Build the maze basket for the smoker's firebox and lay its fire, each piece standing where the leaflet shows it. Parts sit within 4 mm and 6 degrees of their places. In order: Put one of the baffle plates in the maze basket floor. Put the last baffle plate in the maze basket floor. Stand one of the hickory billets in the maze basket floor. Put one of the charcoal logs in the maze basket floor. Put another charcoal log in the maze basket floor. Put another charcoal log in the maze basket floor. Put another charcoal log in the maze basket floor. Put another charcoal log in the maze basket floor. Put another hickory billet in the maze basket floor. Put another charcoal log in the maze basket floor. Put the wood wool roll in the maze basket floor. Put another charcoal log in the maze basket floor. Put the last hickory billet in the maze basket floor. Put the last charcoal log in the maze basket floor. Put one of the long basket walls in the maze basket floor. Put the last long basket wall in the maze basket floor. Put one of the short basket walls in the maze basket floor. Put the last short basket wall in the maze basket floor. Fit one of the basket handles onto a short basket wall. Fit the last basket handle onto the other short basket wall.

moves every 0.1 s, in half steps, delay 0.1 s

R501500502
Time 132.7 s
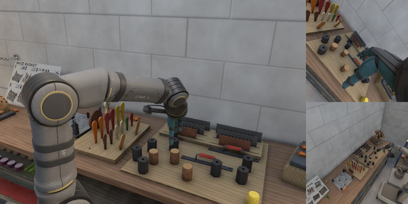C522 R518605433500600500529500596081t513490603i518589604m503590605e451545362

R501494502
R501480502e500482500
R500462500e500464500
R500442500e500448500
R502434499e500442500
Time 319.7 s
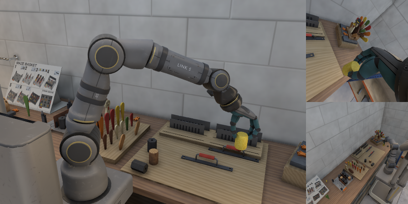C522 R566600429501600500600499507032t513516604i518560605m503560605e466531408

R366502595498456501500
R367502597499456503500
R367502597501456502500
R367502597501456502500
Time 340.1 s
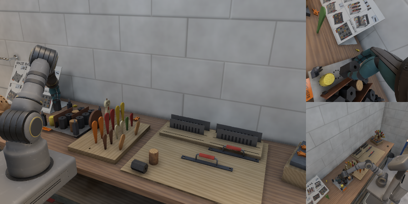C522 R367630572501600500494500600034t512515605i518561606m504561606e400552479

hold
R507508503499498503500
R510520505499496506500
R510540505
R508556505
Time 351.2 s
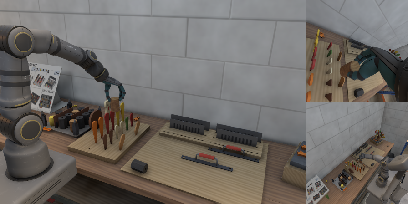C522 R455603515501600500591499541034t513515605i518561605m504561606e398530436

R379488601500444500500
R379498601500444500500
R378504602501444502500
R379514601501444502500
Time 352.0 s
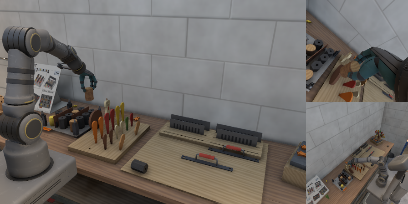C522 R416604547501600499550500587034t512515604i518561605m503561605e400533451

R384546598501444502500
R386548596501444502500
R386550596501444502500e518560595
R385552595500444500500e515570597
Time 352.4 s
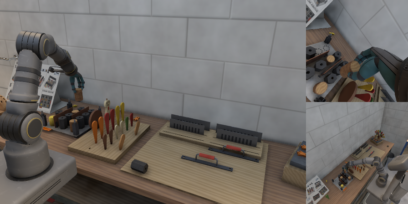C522 R398611562501600499523500597034t512515604i518561605m503561605e402540464

R387552594501444502500e510582598
R397556587501446502500e505592594
R409562577503448501500e503596586
R432568560503454501500
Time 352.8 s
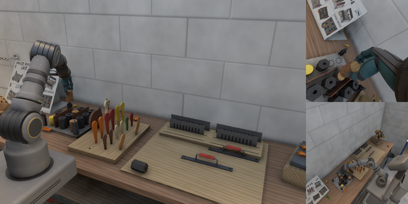C522 R381619576501600499493501600034t512515604i518561605m503561605e404553479

R453566542503464501500
R476550522501476502500
hold
hold
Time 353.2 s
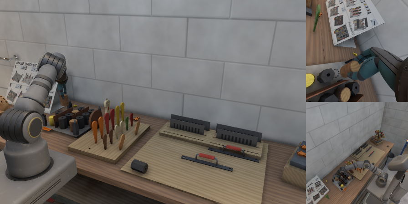C522 R373629583501600500475500597034t512515604i518561605m503561605e404562486

hold
hold
Rt500513498
hold
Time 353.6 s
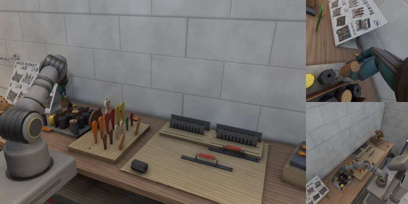C522 R373630583501600500473500596034t512515604i518561605m503561605e404563486

hold
hold
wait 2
R502508499501500502500
R501522497500500504500
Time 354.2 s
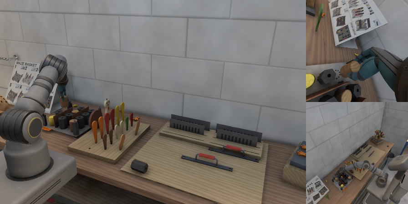C522 R373630583501600500474500596034t512514604i518560605m503561605e405562486

R503540498
R503556498
R503564498
R502568499
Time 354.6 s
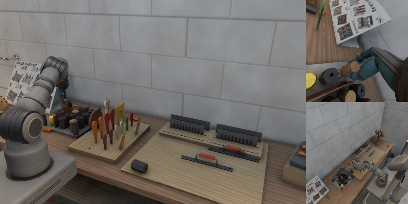C522 R373637583499600500474500596034t512514604i518560605m503561605e405565487

R502562499
R502552499
R502540499
R502528499t501510499i500494499m500496499
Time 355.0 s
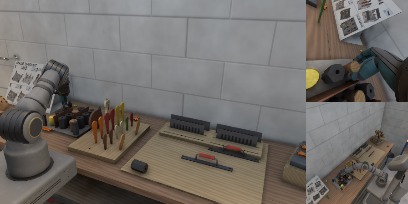C522 R373646583499600500473500596034t512514604i518560605m503561605e404569489

R502516499t500503500i500498500m500499500
Rt500499500i500501500m500501500
Rt500499500i500501500m500502500
Rt500499500i500502500m500502500
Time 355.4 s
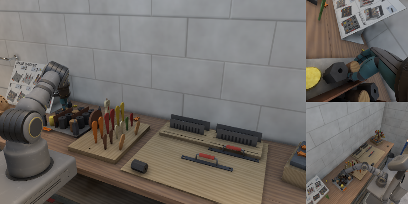C522 R373648583499600500473500596037t512512604i518562605m503563605e404570489

Rt500498500i500503500m500503500
Rt500497500i500504500m500503500
Ri500503500
Rt500499500i500503500m500502500
Rt501501500m500502500
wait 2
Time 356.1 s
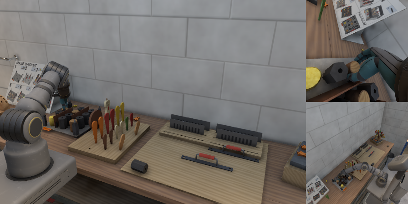C522 R373648583499600500473500596044t512510604i518567605m503567605e404570489

R502476499
R503450498t500498500i500503500m500503500
R515418486499504503500t500493500i500507500m500507500
R531402471502506506500i500507500
R555402446502510511500
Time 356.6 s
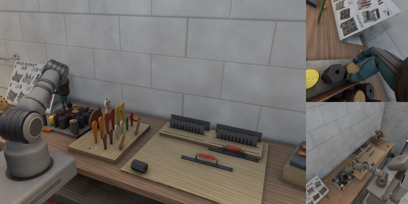C522 R374641582499600500474499597052t512507605i518572605m503572605e406564486

R578414422501514513500
R597430403500518514500
R606442392501518516500
R612448388501518516500
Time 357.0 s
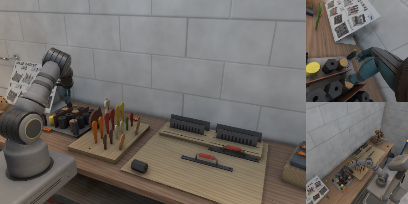C522 R385628571492600502482496598058t512504605i518574605m503574605e415550473

R613450387501518516500
R613452387499518517500e566456373
R612452386499518517500e562468370
R612456386499518517500e557480366
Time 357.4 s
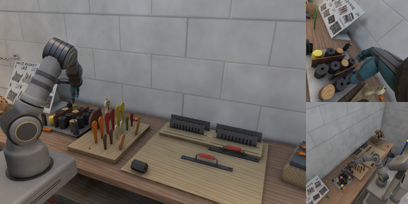C522 R399621557485599504490494599058t512504605i518574605m503574605e422543459

R612458386501518516500e550488363
R612462386501518516500e545500362
R614468385501518516500
R616476384500518519500
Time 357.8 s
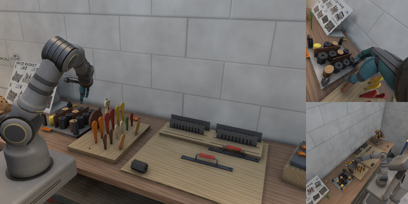C522 R415615540477597507501493600058t512504605i518574605m503574605e430540439

R618482384502518518500
R618492384502518518500
R617500383501518516500
R616510384501518516500
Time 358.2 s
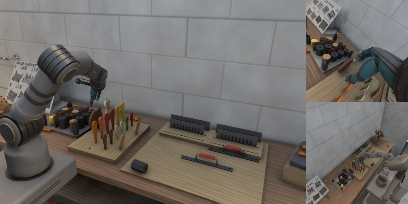C522 R435612520469594511512493599058t512504605i518574605m503574605e436545414

R616518384501518516500
R617528385502518518500
R615536386502518518500
R612542386502518518500
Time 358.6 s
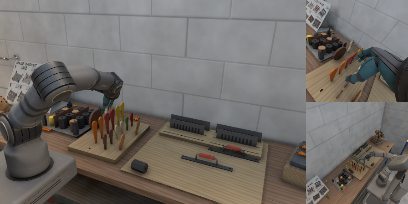C522 R449614505463592514521493598058t512504605i518574605m503574605e436551403

R610546387501520516500
R609548388501520516500
R610552390501518516500
R608554391501518516500
